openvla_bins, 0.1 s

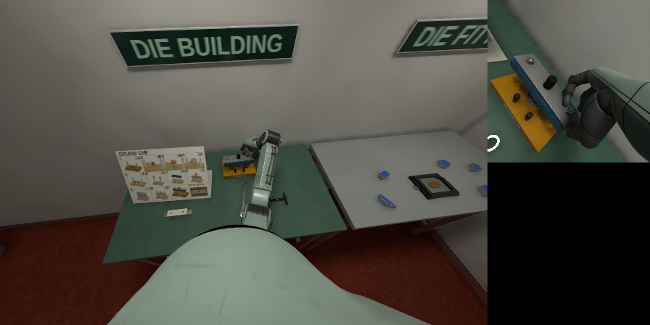R 40 -36 958, 0 62 78, -51 -67 53, 0, tips 11 44 127, 35 67 130, 8 53 86, -13 49 78. Base. Head -6 52. Camera 846, 0 -61 -79

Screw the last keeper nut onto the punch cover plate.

128 128 128 128 128 128 0 129 128 128 128 128 128 128 128 128 128 128 128 128 128 128 128 128
